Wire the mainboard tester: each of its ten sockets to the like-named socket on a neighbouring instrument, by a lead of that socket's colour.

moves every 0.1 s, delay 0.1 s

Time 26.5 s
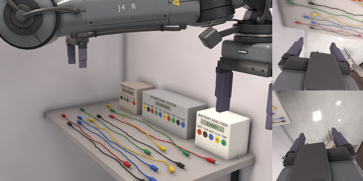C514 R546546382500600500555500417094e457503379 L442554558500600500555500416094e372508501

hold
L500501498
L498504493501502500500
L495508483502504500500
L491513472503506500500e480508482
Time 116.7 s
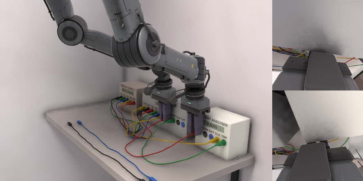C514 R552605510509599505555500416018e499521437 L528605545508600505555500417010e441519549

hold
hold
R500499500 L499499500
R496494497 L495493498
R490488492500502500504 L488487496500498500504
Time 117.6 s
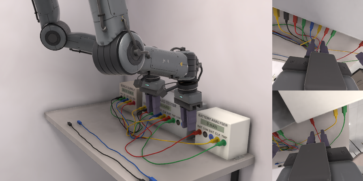C514 R541597499510599503532500405022e485525425 L510596544507599507574500433022e419525545

R471497460500533500500 L435500516500469500500
R471500459500532500500 L435501517500468501500
R471501459500532500500 L436501517500469501500
R472501459500532500500 L436501516501469500500
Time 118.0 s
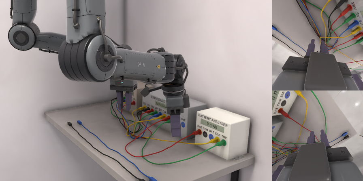C514 R526596478510599498476500403022e471524409 L478596552502600509598500481022e392523542

R472501459500532500500 L435501516501469500500
R472501460499531500500 L436500516500469500500e452481481
R472501459499531500500 L437501516500469500500e458480473
R473503461500531500500 L439502516500471501500
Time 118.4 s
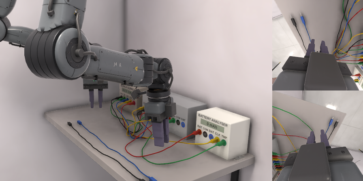C514 R515596463508600494438500422022e459518395 L453596559498600509597499523022e370515533

R476509465500527500500 L445507513500474501500
R481513473500521500500e478490491 L455513511501479500500
R488514482499512500500e486493495 L470515509501487500500
R493514489499504500500e492497500 L483515504
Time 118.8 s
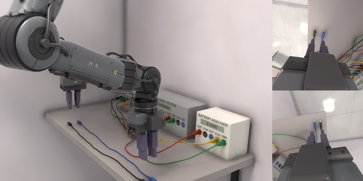C514 R506602449505599491416500446022e448514391 L432602564495600508585500553022e364509517

R497510495e495499501 L493511502500499500500
R498506498e498499500 L497507502
Re499499500
R500501500500500500500 L500501500
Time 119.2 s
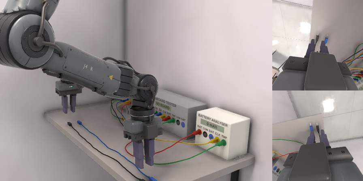C514 R505604448505599491416500446022e447514392 L430604565495600508584500554022e364509517

hold
hold
R499507501 L501507498
R498515503 L502515497500501500500
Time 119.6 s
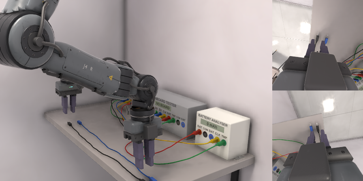C514 R505606448505599491416500446022e447514393 L430606564495600508584500554022e365509518

R498521504500499500500 L502521497500502500500
R498524504 L502524497500502500500
R499520502 L501520498
R499513501e502503504 L500513499
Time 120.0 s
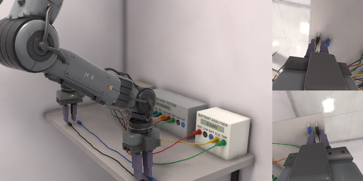C514 R504615450505599491416500446022e448516397 L431615563495600508586500552022e367512521

R500508500e502502501 L500508500
R500506499500500500478e501501501 L499506500500500500478
hold
R500501500
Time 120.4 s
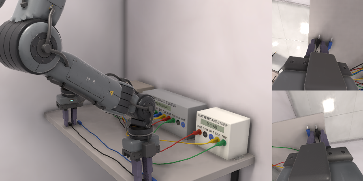C514 R504618450505599491416500446022e449517398 L431618563495600508586500552022e368512521

hold
hold
hold
R500498500 L501499500
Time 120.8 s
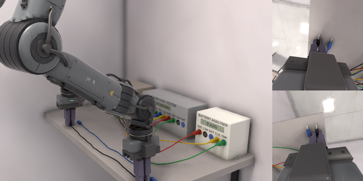C514 R504618450505599491416500446010e449517398 L431618563495600508586500552010e368512521

R499493502 L502493497
R498485504 L504484494
R496472507 L507471488e487491501
R497462512500499500500 L513459483
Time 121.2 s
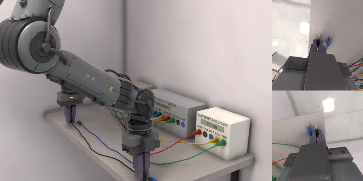C514 R503611452505599491416500446010e449516395 L433610560495600508586500552010e365510521

R508462523500496500500 L523455480
R520467532500492500500 L535458477500502500500
R527479533500482500500 L547468477500509500500
R526492529500473500500 L553481478500517501500
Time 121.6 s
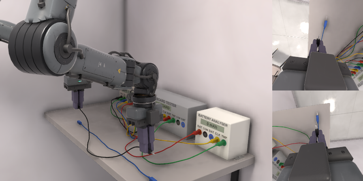C514 R510597464507599492426500433010e460518395 L447593550496600509589499546010e364511535

R526499525500471501500 L557492479500524501500
R527500525500470500500 L560497481499529500500
R526500526501470500500 L561499482499532500500
R526500525501470500500 L560500481499532500500
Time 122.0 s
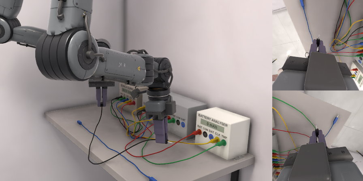C514 R522597475509599496464500407010e467522404 L473590541499599510600501505010e385520545

R526500526500470500500 L560500483500532499500
R526500525500470500500 L559500483500532499500
R526500525500471500500 L559500482499531500500
R526501525500471500500 L559501482499531500500
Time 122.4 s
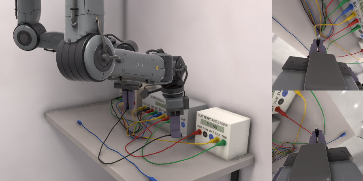C514 R535597488510599501515499401010e475525415 L503591532504600509588500452010e409525543

R527504523500470500500 L559506485500532499500
R525507523501472500500 L556513490500531499500
R523510520500478500500e529498520 L546520496499525500500
R521512517500485500500e529496518 L535525501499518500500e543489505
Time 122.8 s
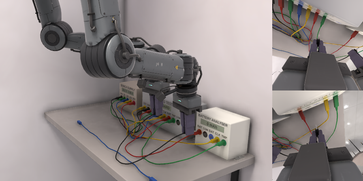C514 R545600496509599504549499413010e487525425 L524596528507600506562500422010e433523541

R516512512500492500500 L522523504500509499500
R510511509 L512517505500503500500
R506507504 L505512503
R504503502501500500500 L503506502
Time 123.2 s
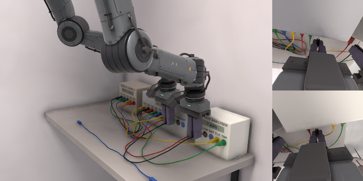C514 R550605500509600505555499416010e494523430 L531604530508600505555500416010e444519543

L501502501
L500501500
hold
R500500500
hold
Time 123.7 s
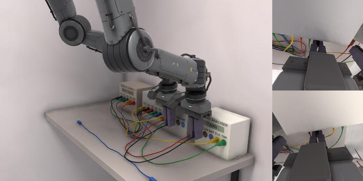C514 R551605501509599506555500417010e494523430 L531605530508600506555500417010e444519543

R503500502 L503500502
R506500504 L507499505
R511498508 L512497508500500499500
R514496510501501499500 L515496510500499498500
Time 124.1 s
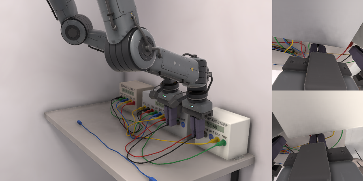C514 R552605502508600505555500417010e496522433 L533605531508600505555500417010e447518543

R519492514503501497500 L519493513501499497500
R523489517504501496500 L523490515502499496500
R526486519505501495500 L526488517502498495500
R531483522 L531486520503498494500
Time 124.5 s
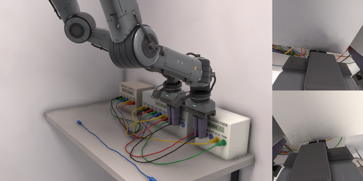C514 R555605504507600505554501416010e499521436 L536605533507600504556499417010e451516543

R532482523505500494500 L532484521503498493500
R533481524506501493500 L532483520
L532483521
R532482524 L532484520
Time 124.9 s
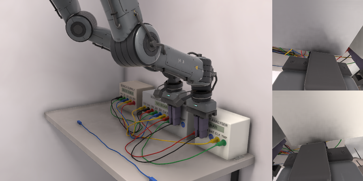C514 R555605504507600505555500416010e501520438 L536605533507600504556499417010e453515543

R526485520505501494500 L526486517503498494500
R520488515504501495500 L520490512503499495500
R513493509503500496500 L513493508503500496500
R506496505502500497500 L506497504502500497500
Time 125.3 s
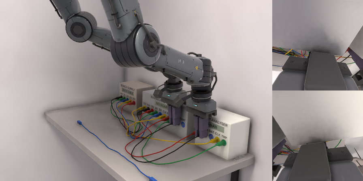C514 R555605504507600505555500417010e499521437 L536605533508600505555500417010e451516543

R502499501501500498500 L501499501501500499500
R498501499500500499500 L498501499
R497502498500500500500 L497501498501501500500
hold
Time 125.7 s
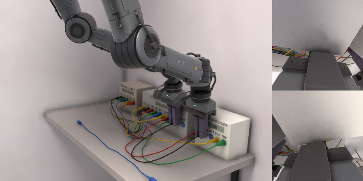C514 R555605504508600505555500416010e498522435 L536605533508599506555500416010e449517543

L497501498
hold
R497501498499500501510 L497501498499500501510
R498501499500500501504 L498501499499500500504
R500500500500500500508 L500500500500500500508
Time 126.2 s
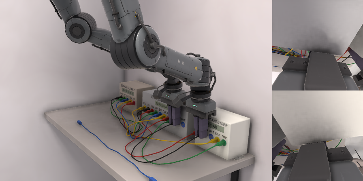C514 R555605504508600506555500416010e498522435 L536605533509599505555500417010e449517543

hold
hold
hold
R499499500 L499499500
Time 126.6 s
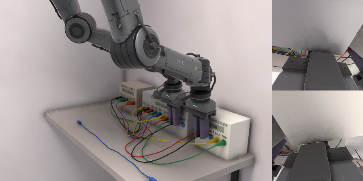C514 R555605504508600505555500416018e498522435 L536605533508599506555500417014e449517543

R496494497 L494493497
R491488492500502500504 L487486496500498500508
R483483485500510500500 L471481497500490500500
R476481478500519500500 L456480503500481500500
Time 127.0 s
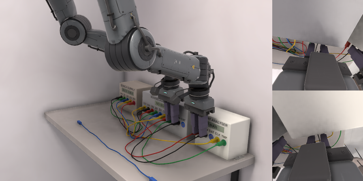C514 R551600500509599505549500413022e492524430 L530599532508599506561500420022e439521543

R473486473500526500500 L444487513500475500500
R473492469500531500500 L439495523500471500500
R473497466500533500500 L437500527500469501500
R473500466500533500500 L437501527500469501500
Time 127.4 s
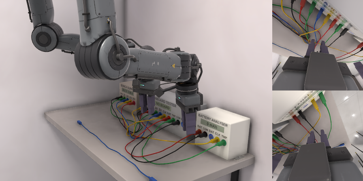C514 R539596487510599501506500400022e477525418 L504596541505600509588500452022e412525543

R474501465499532500500 L437501528500470500500
R473501466500532500500 L438501528500470500500
R473500465500532500500 L438501527501470500500
R474501465500532500500 L438501527501470500500
